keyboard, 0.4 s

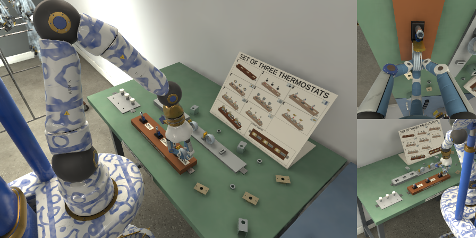R 11 641 559, 18 98 -8, 97 -16 18, 3, tips 0 -8 146, 7 3 146, -11 6 147. Base. Camera 1559, -1 65 76, 100 2 0

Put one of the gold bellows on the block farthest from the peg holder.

> f13 s1 x3 index 0 1 0 middle 0 -1 -1
